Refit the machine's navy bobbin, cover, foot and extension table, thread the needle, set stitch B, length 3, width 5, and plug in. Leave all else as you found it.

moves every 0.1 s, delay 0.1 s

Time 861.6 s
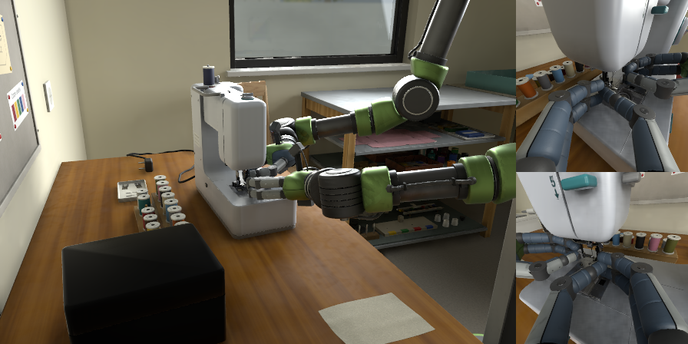C520 R493586475434516426425500567000t500499643i512503645m488502645e597549510 L496587457417521551554510583000t500505644i512494645m488495646e615549400

R499499499
R500499499
Lt500498499m500502499
hold
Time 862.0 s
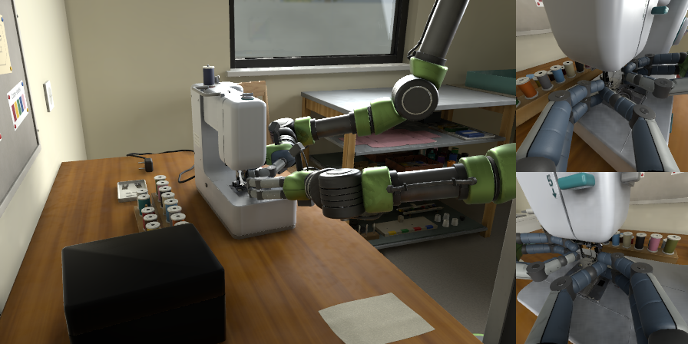C520 R493586474434516426425500567000t500499643i512503645m488502645e596549510 L497587457417521551554510583000t500505644i512494645m488495646e615549400

Li500502500
hold
Lt500497499
Li500502499
Lm500502499
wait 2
R500499499500501499500
R499499499501501498500
R498500499
R498500499502500498500
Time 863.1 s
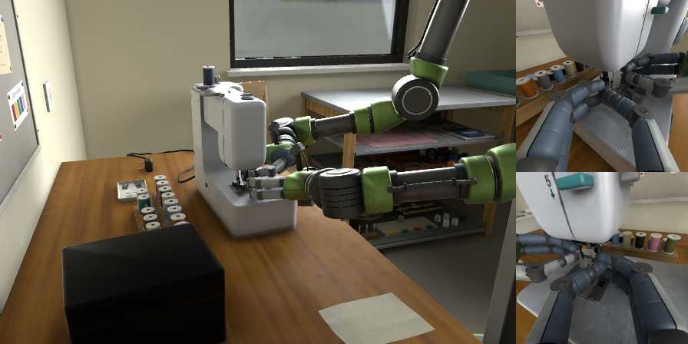C520 R493586474434517427426500567000t500499643i512503645m488502645e597549510 L497587457417521551554510583000t500505644i512495646m488496645e616549400

R497500498
R497499498
R497499497
R497499498
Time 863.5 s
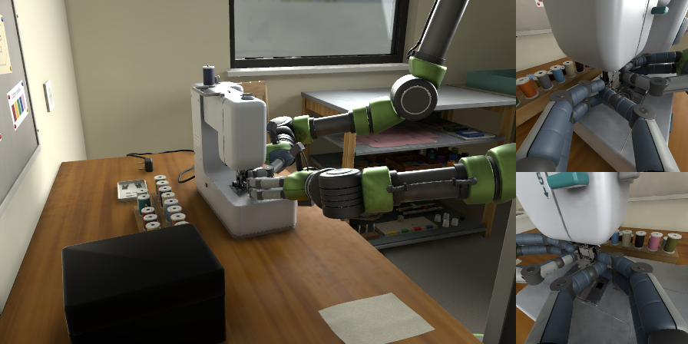C520 R492587474434519427426500567000t500499643i512503645m488502645e596549510 L497587457417521551554510583000t500505644i512495646m488496645e616549400

R498499498
hold
hold
hold
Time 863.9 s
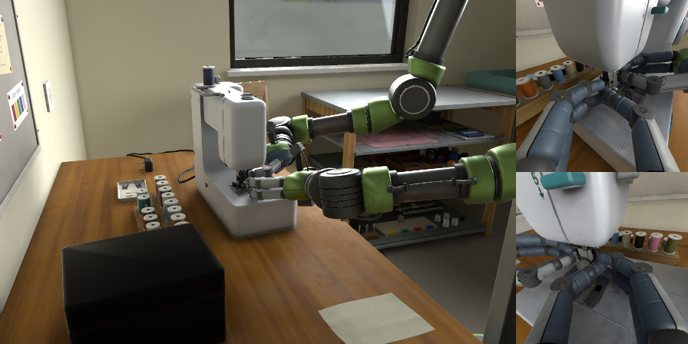C520 R491587473434519427426500567000t500499643i512503645m488502645e595549510 L497587457417521551554510583000t500505644i512495646m488496645e616549400

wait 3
R500499499
R499499499
R498499499
R497499499
hold
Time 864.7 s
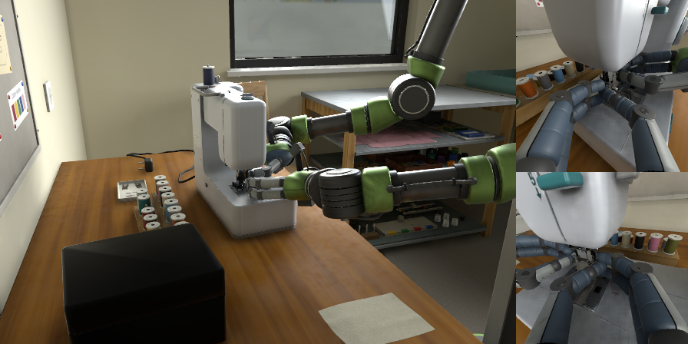C520 R490587473434519427426500567000t500499643i512503645m488502645e594548510 L497587457417521551554510583000t500505644i512495646m488496645e616549400

R498499498501499499500
R498499498
R498499498502498499500
R498499498502498499500
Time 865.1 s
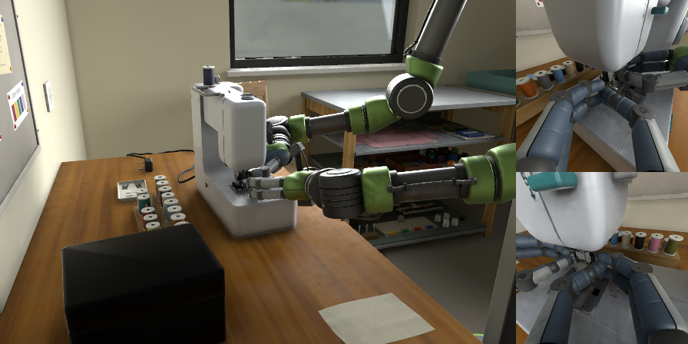C520 R489587473435520427425501566000t500499643i512503645m488502645e593548510 L497587457417521551554510583000t500505644i512495646m488496645e616549400

R498499498502498499500
hold
R499499499501499499500
hold
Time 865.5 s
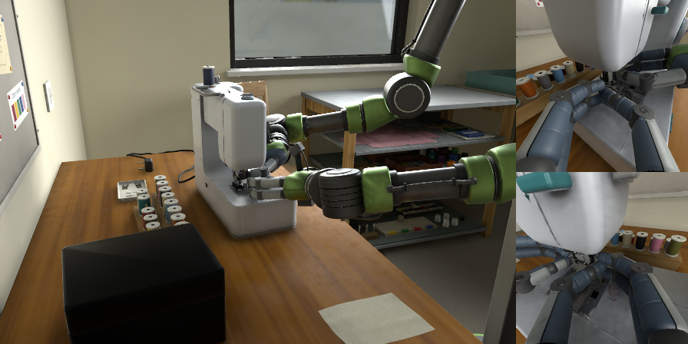C520 R488587472436522426424500565000t500499643i512503645m488502645e591548511 L497587457417521551554510583000t500505644i512495646m488496645e616549400

R501499500
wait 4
R501498500
R502498500
R503498501499501501500
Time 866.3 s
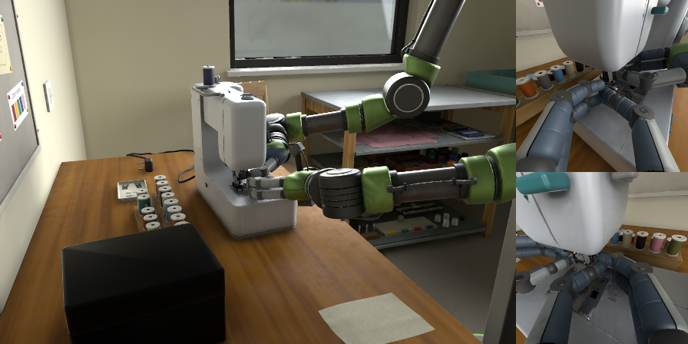C520 R488587473437523426424500565000t500499643i512503645m488502645e591547511 L497587457417521551554510583000t500505644i512495646m488496645e616549400

R504499501
R504499502498502501500
R504499502
R505499502499502502500
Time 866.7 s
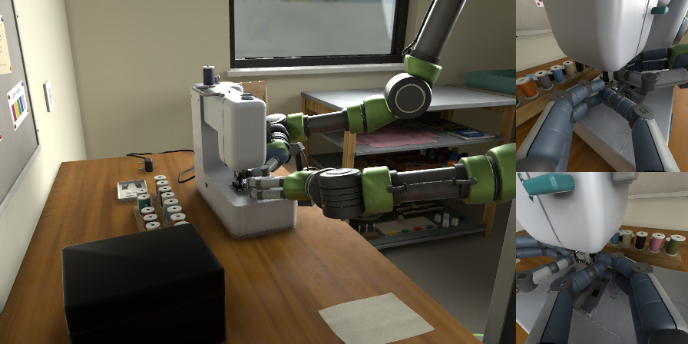C520 R489586473436522426424501565000t500499643i512503645m488502645e592548511 L497587457417521551554510583000t500505644i512495646m488496645e616549400

R505499501
R506500501499502502500
R506500501499501501500
R506500501
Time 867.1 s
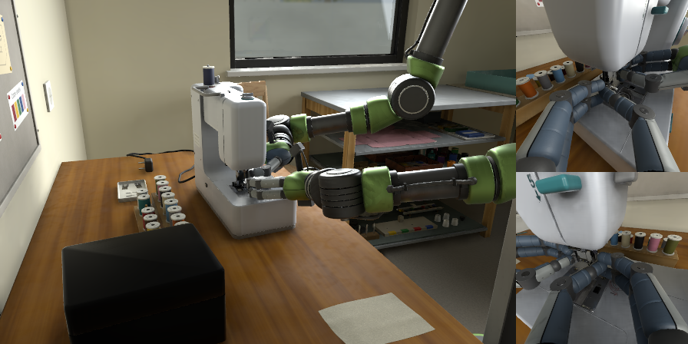C520 R490586474434520427426500567000t500499643i512503645m488502645e594548510 L497587457417521551554510583000t500505644i512495646m488496645e616549400

R505499500
R505499500
R504499500
hold
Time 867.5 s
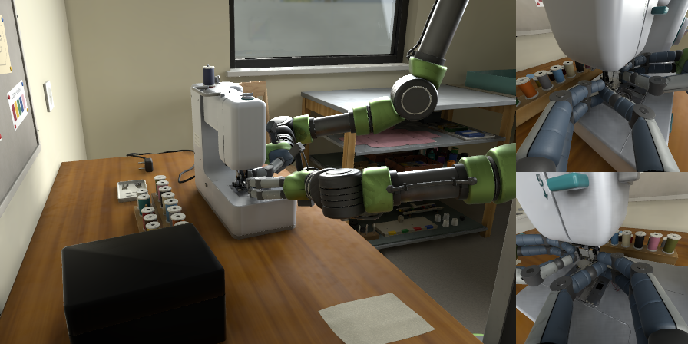C520 R492586474434519427426500567000t500499643i512503645m488502645e596549510 L497587457417521551554510583000t500505644i512495646m488496645e616549400

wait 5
Rt500512493i500489494m500489494
R501500501t500504498i500496498m500496498
R501500503t500490502i500508501m500509501
R501500505t500491502m500507501
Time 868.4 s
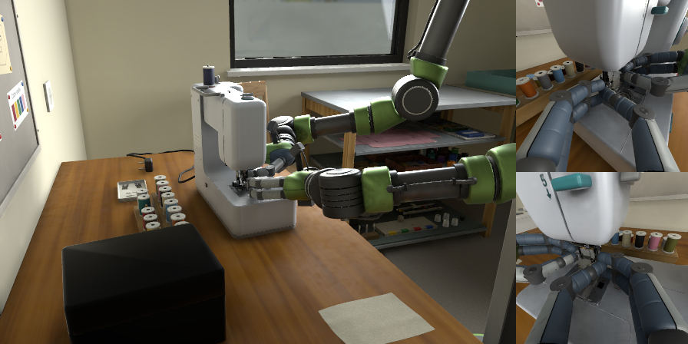C520 R492586474434519427426500567000t500498643i512503645m488502645e597549510 L497587457417521551554510583000t500505644i512495646m488496645e616549400

R501499509t500487502i500512501m500512501
R502499512t500494501i500506501m500506501
R505499511499500501500t500493501i500507501m500507501 L502499500
R507499509m500505500 L503499501
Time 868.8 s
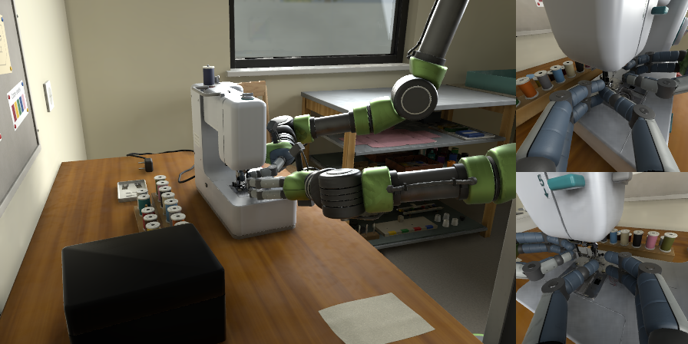C520 R492587476434519427426500567010t500486645i512513646m488513646e596549511 L497587457417521551554510583000t500505644i512495646m488496645e616549400

R509499506498500502500t500496500i500504500 L505499502501500501500
R509498505498500502500t500496500i500504500m500504500 L505498502501499501500t500498499m500501500
R509499504 L506498503501498501500t500499500i500501500
R509499503t500497500i500503500m500503500 L506498503501497502500
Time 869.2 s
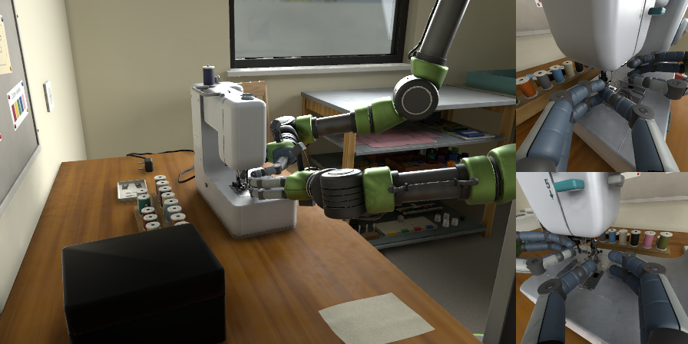C520 R494586479434517427426500567020t500481645i512518647m488518647e598549511 L497587458417520551554510584000t500504644i512495646m488496645e616550400

R509499503t500498500i500502500 L506498503501496502500
R508499502 L505498503501496502500t500498499
R506499502t500499500 L504499502501496502500
hold
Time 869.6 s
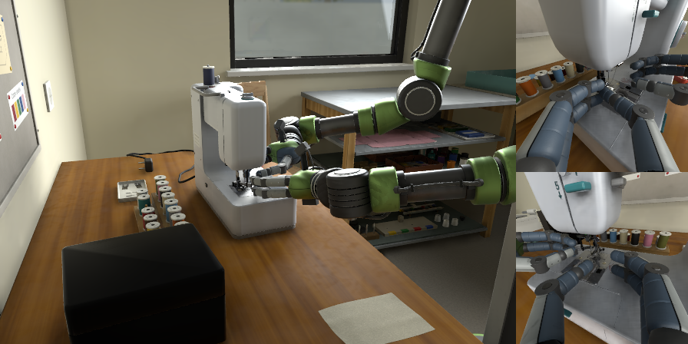C520 R497586480434516427426500567025t500478645i512521647m488521647e600550511 L499586459414518548551510586000t500505645i512495646m488495646e619550400

hold
L501499500
hold
hold
hold
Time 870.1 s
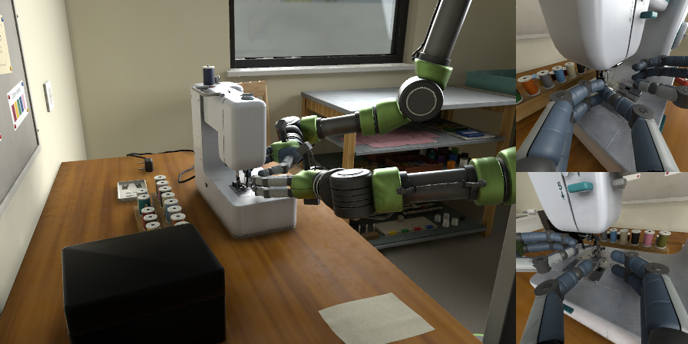C520 R497586480434516427426500567026t500478645i512521647m488521647e600550511 L499586459413517546548510587000t500504644i512495646m488495646e620550400

R497499498 L503499499499501500500
R493499496501499500500t500504499i500497499m500497499 L504499499499502500500
R489498494t500503500i500496500m500497500 L506499499498502500500
R487498494501498499500t500504499i500496499m500497499 L506499499498503499500
R486498494501498499500t500510497i500492498m500492498 L507499499498503499500
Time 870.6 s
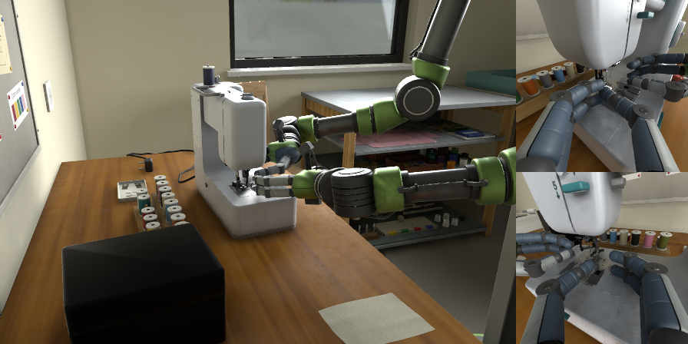C520 R495586479434516426425500567021t500480645i512518646m488519646e598549511 L500586459414518548550512586000t500504644i512495646m488495646e621550400

R486498494501498499500t500504500i500496500m500496500 L506499499498503500500
R487498494t500502501
R487498495501499499500t500499501 L503500500
R491498496501499500500t500507497i500494498m500494498
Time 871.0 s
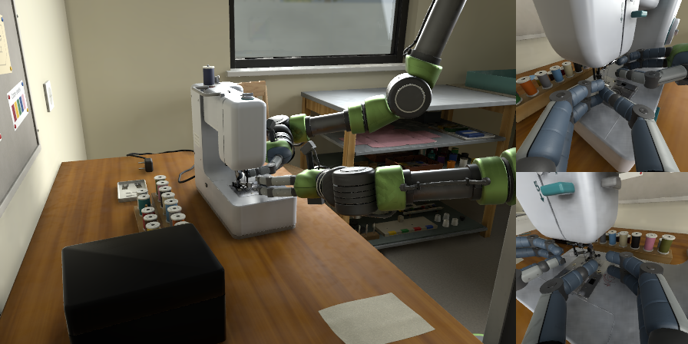C520 R491586478436518425424500565012t500485645i512514646m488514646e593548512 L502586459415519550552513584000t500504644i512495646m488495646e621550400

R495498498501499500500t500502500i500498500m500499500
Rt500507497i500494498m500494498
Rt500498501i500501501m500501501
Rt500496502i500503501m500502501
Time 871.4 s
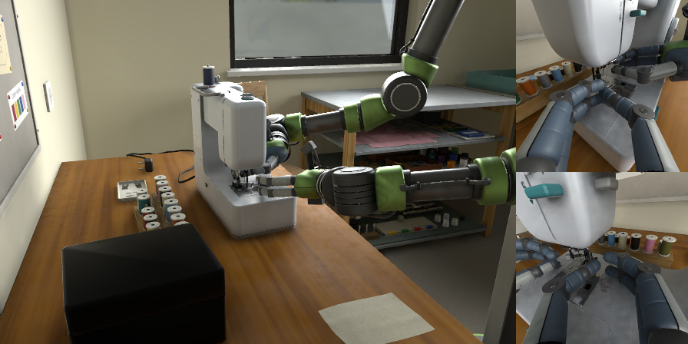C520 R489586477437519425423500564002t500491643i512509645m488510645e590547512 L502586459415519550552513584000t500504644i512495646m488495646e622550400

hold
Rm500502501
L501499499
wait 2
R501500499
hold
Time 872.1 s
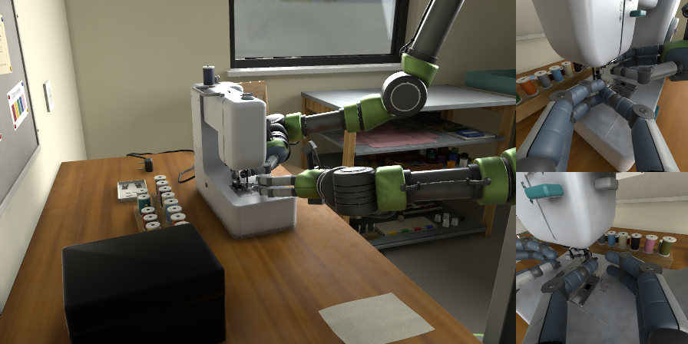C520 R489586477437519425423500564010t500486645i512513646m488513647e590547512 L502586459415519550552513584000t500504644i512495646m488495646e622550400

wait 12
L501499500
hold
hold
hold
hold
hold
hold
hold
hold
hold
hold
hold
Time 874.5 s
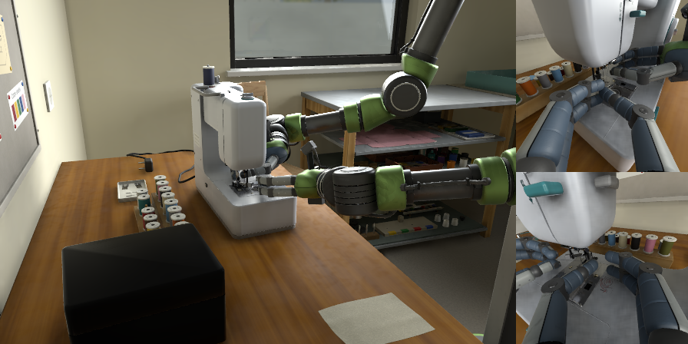C520 R489586477437519425423500564010t500486645i512513646m488513647e590547512 L502586459415519550552513584000t500504644i512495646m488495646e622550400

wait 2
L503500502500499499500t500499500m500501500
L504500504501499499500t500502500i500499500m500498500
L505500506502499499500t500509501i500492501m500492501
L505499506502499499500t500511501i500491501m500490501
